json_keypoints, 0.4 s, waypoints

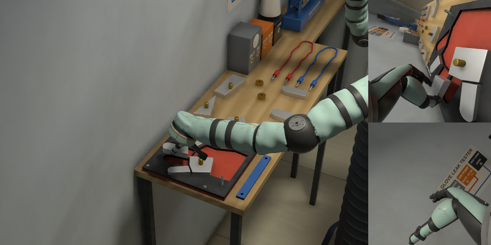R 480 -72 482, 58 79 17, 81 -59 -5, 81, tips 13 -10 103, 18 89 104, 3 89 105. L 599 399 67, 46 3 -89, -15 99 -4, 16, tips 12 -18 104, 13 -56 105, 6 -38 54. Base. Camera -44 1471 1096, 40 -69 -60, -87 -49 -2
{"right": {"points": [410.1, -167.3, 461.9, 439.6, -42.5, 484.2, 521.0, -101.5, 479.6], "thumb": [12.6, -10.2, 103.3], "index": [17.8, 89.0, 104.3], "middle": [3.4, 89.5, 105.3]}, "left": {"points": [543.8, 395.4, 173.2, 596.2, 416.7, 65.9, 601.5, 381.2, 67.5], "thumb": [12.0, -18.4, 104.5], "index": [12.9, -56.2, 105.0], "middle": [5.6, -37.6, 54.1]}, "base": [0.0, 0.0, 0.000]}

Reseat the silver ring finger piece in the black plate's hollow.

{"right": {"points": [409.8, -167.4, 461.7, 439.4, -42.7, 484.1, 520.7, -101.6, 479.4]}, "left": {"points": [543.7, 395.4, 185.8, 597.3, 408.5, 78.8, 600.3, 388.6, 79.7], "thumb": [13.0, -33.4, 101.5], "index": [14.9, -43.7, 102.1], "middle": [5.6, -37.7, 53.4]}}
